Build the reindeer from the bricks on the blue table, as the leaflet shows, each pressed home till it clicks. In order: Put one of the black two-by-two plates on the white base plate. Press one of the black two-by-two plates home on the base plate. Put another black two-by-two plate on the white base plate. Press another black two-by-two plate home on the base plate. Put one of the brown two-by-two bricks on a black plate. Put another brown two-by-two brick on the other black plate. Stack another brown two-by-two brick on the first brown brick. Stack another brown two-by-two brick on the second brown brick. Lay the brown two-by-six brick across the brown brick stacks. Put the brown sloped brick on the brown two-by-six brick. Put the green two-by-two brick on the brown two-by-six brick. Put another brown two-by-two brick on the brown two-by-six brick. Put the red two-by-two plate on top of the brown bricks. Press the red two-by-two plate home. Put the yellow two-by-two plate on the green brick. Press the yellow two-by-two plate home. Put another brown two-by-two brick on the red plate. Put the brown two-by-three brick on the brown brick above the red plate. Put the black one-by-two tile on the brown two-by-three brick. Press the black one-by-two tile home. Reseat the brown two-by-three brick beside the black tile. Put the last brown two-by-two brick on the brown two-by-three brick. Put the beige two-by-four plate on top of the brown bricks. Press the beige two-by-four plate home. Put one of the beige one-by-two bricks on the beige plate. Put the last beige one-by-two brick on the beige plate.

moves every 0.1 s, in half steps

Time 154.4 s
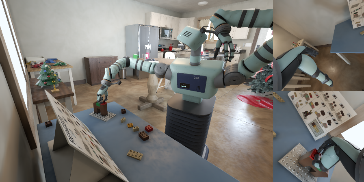C520 R446590438500600499448499415003t514528588i516550589m505536562e478535528 L598515404500600500502500600080t513510603i518411604m503410605e660484388

R502464502t500499501i499502502
R506458504t499493502i499507502m500500502
Rt499492502i499507502
Ri499505501
R500498500
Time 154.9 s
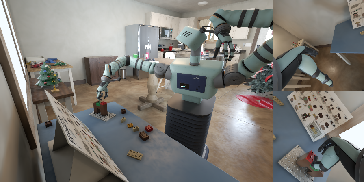C520 R446584438500600500448500415009t514524590i515555592m505536562e479533529 L598514404500600500502500600080t513510603i518411604m503410605e660484389

hold
R512500495500506500500t500494500i500505500
R529506485500512500500t499490501i499510500
R547512472500520500500t499491501
R564518461500528500500t499494500
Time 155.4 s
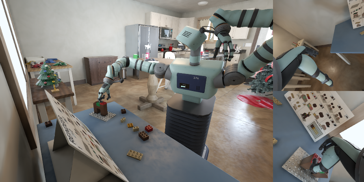C520 R450586435500600500442500418021t514516591i514563592m505536562e478535526 L597515404500600500502500600080t513510603i518411604m503410605e660484389

R572522455500532500500e478538449
R574524455500534500500i500501500
R576522453500534500500
R576522453500534500500
R576524455500534500500
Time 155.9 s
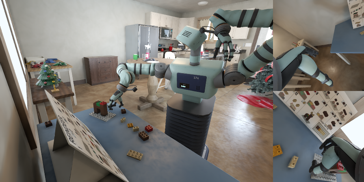C520 R471594422500600500419500442026t513513591i513566592m505536562e472547509 L597515404500600500502500600080t513510603i518411604m503410605e660483388

R576526455500536500500
R572528455500534502500
R568534459500534502500
R555538466498530500500
R535540479498522500500
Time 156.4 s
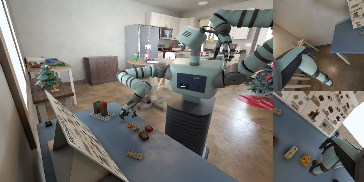C520 R489603410500600500405500470026t513513591i513566592m505536562e475556482 L598515403500600500502500600080t513510603i518411604m503410605e660483389

R518532493500514500500
hold
hold
hold
hold
